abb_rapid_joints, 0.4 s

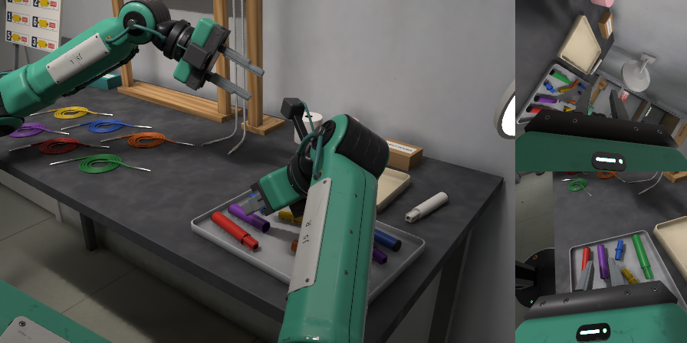R joints 33 52 -19 104 -79 84 -51, 565 -280 52, 11 75 -65, 99 -14 0, 28. L joints 69 8 -53 85 -114 56 -83, 689 -164 189, 36 -81 -46, 35 -34 87, 34. Torso joints 469. Camera 52 -691 435, 70 56 -45, 62 -78 -1
T_ROB_R: MoveAbsJ [32.6,52.0,-18.8,103.8,-78.7,83.8,-50.9], vmax, fine, tool0;
T_ROB_R: g_MoveTo 27.7;
T_ROB_L: MoveAbsJ [68.7,8.0,-53.2,85.3,-114.2,56.3,-82.6], vmax, fine, tool0;
T_ROB_L: g_MoveTo 34.0;
Set_torso [469.1];

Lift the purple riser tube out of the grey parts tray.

T_ROB_R: MoveAbsJ [31.3,51.5,-19.2,102.9,-79.1,83.2,-53.0], vmax, fine, tool0;
T_ROB_L: MoveAbsJ [68.7,8.0,-53.2,85.3,-114.3,56.4,-82.5], vmax, fine, tool0;
